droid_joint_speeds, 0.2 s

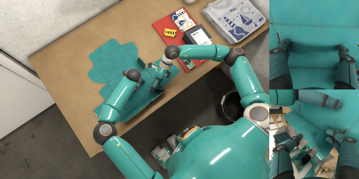R joints 70 51 -52 95 -73 73 -63, 443 -51 79, -25 59 -76, 30 -70 -65, 64, tips 0 -41 146, 12 41 147, -12 41 147. L joints 101 33 -90 78 -88 72 -23, 521 29 16, 1 0 -100, 1 -100 0, 126, tips 0 75 145, 12 -74 147, -12 -74 147. Torso joints 449. Base. Camera 289 199 1112, 20 -15 -97, -61 -79 0

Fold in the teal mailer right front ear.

[0.07, -0.18, -0.08, -0.04, 0.01, 0.15, -0.20, 0.49, 0.000, 0.000, 0.000, 0.000, 0.000, 0.000, 0.000, 0.000, 0.000, 0.00, 0.00, 0.00, 0.00, 0.00, 0.00, 0.00, 0.07, 0.000, 0.000, 0.000, 0.000, 0.000, 0.000, 0.000, 0.000, 0.000, 0.000, 0.000, 0.000, 0.00]
